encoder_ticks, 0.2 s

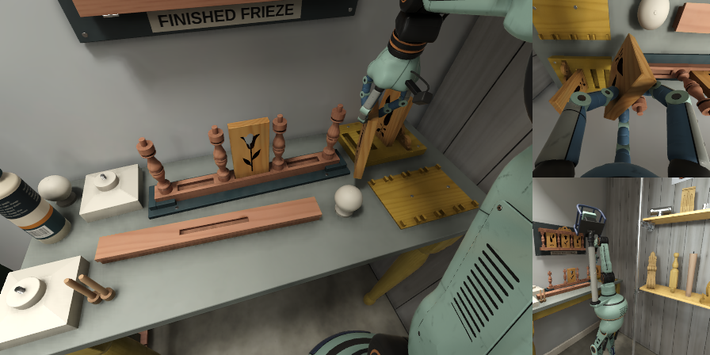R joints 24 6 94 2 65 -84, 448 -193 224, 18 -8 -98, 51 86 3, 36, tips 0 -12 146, 26 20 147, -26 20 147. Torso joints 312. Base. Head -17 49. Camera 44 188 560, 63 -19 -75, -29 -96 0
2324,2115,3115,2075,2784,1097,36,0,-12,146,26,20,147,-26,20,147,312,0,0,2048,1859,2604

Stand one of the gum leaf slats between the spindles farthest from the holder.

2238,2084,3151,2043,2780,1278,21,0,-1,141,26,15,146,-26,14,146,312,0,0,2048,1859,2604
